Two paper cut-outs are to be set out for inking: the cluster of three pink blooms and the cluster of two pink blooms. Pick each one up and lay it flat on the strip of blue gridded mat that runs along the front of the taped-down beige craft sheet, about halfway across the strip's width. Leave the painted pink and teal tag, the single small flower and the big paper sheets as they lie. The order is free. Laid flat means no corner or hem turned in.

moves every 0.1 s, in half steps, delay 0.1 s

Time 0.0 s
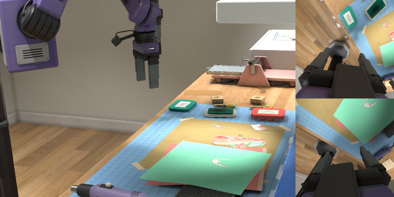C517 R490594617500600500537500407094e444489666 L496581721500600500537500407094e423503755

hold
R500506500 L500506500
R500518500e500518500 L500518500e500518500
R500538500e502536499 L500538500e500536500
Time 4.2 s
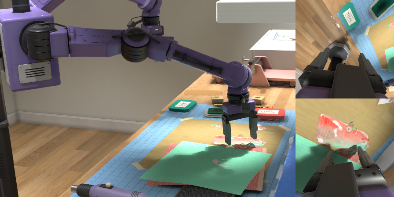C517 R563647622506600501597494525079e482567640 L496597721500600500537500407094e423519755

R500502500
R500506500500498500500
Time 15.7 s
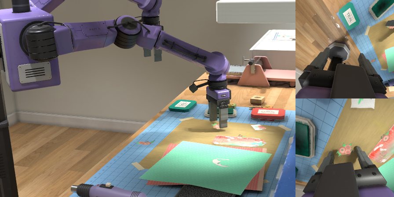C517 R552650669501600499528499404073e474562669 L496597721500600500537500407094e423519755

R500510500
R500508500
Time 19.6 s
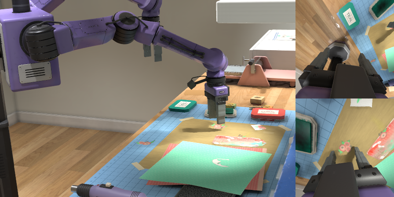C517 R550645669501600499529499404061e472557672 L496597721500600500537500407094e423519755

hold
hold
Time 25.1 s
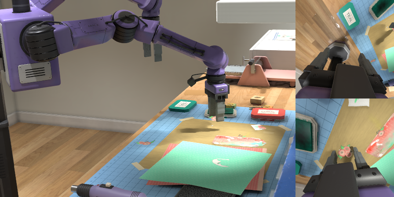C517 R550644668500600499527499404053e472557672 L496597721500600500537500407094e423519755

Re502486490
R498498501e503478488
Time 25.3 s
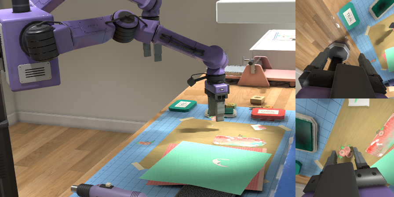C517 R550644668500600499527499404053e473557672 L496597721500600500537500407094e423519755

R478494499e492462506
R451488497e471440528
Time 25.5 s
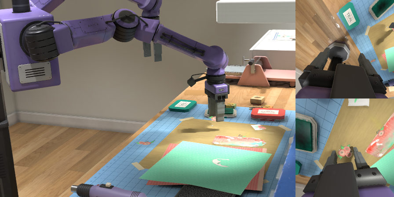C517 R550644668500600499527499404053e473555671 L496597721500600500537500407094e423519755

R415486495e451422549
R387484494e438406553
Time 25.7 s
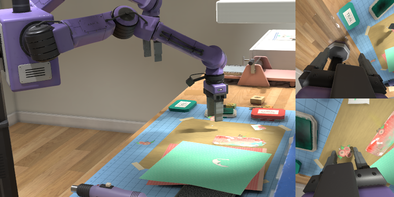C517 R546643668500600499527499404053e470549674 L496597721500600500537500407094e423519755

R368488492500502500500e436394538
R358494489e441386515
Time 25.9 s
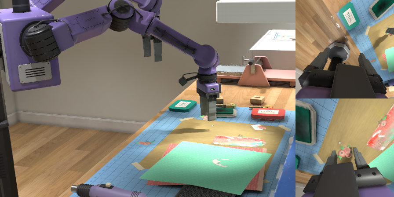C517 R540642667500600499527499404053e468545676 L496597721500600500537500407094e423519755

R352502490e446390497
R351506492e451398482
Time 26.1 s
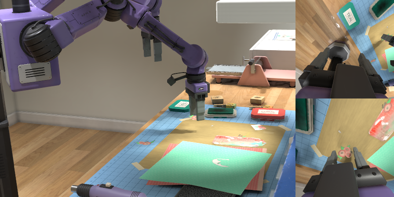C517 R530641666501600499526499403053e463537678 L496597721500600500537500407094e423519755

R353510493499498503500e455416482
R361516495e465430478
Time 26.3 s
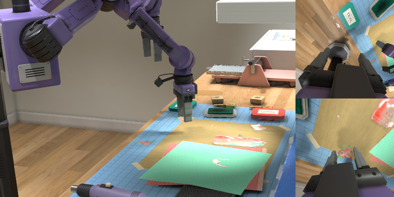C517 R519642665501600499526499403053e459528678 L496597721500600500537500407094e423519755

R380530495e484452474
R404542495e502476473
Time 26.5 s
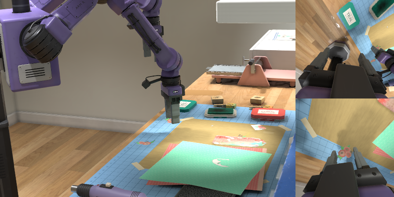C517 R506643665501600499526499404053e455520675 L496597721500600500537500407094e423519755

R437548496e515500480
R466546497e522514486
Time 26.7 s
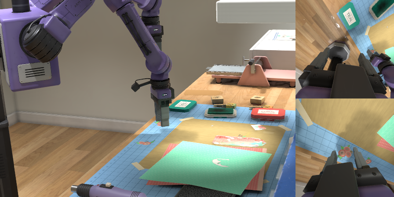C517 R498646665501600499526499404053e456520673 L496597721500600500537500407094e423519755

R485532500
hold
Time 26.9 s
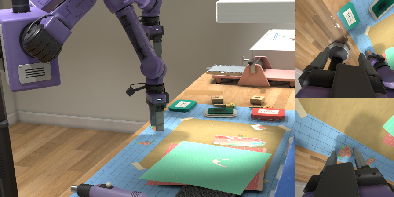C517 R496650664500600499526499404053e458521672 L496597721500600500537500407094e423519755

R498506501
hold
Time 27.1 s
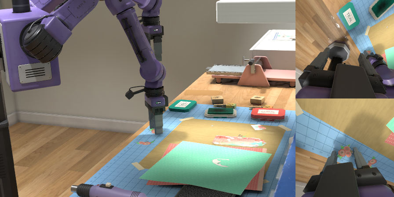C517 R495651664500600499526499404053e458521672 L496597721500600500537500407094e423519755

hold
R500500500500500500514
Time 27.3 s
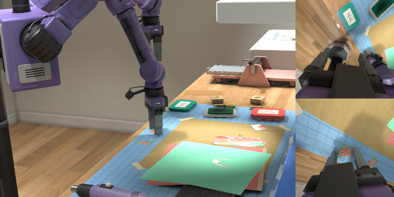C517 R495651664500600499526499404053e458521672 L496597721500600500537500407094e423519755

hold
hold
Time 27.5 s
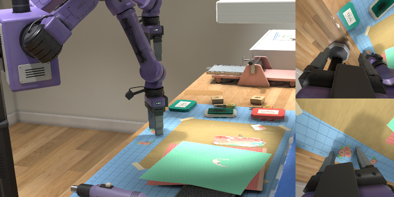C517 R495651664500600499526499404067e458521672 L496597721500600500537500407094e423519755

hold
R500488500
R501464497
R504432494500500500527
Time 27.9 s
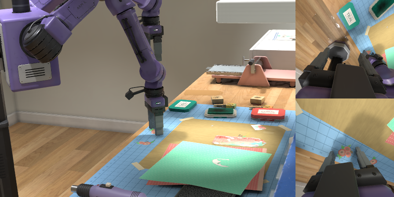C517 R495651664500600499526499404067e457520672 L496597721500600500537500407094e423519755

R510400487e445440493
R515382478e438430483
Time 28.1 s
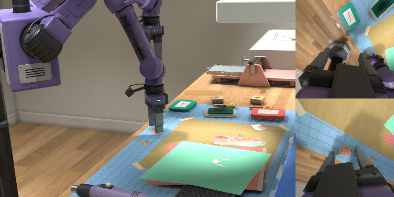C517 R496648664500600499526499404076e456519673 L496597721500600500537500407094e423519755

R520374470e441430469
R522382465e446440471
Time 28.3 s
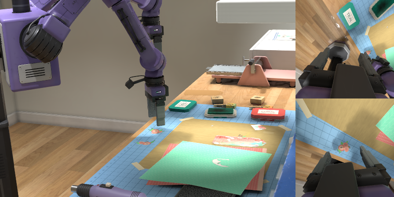C517 R496639663500600499526499404094e451514672 L496597721500600500537500407094e423519755

R522396465e454452474
R518420471e464466483
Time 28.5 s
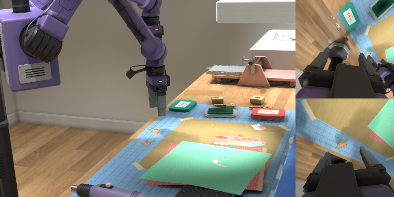C517 R498629661500600499526499404094e447508669 L496597721500600500537500407094e423519755

R511450480
hold
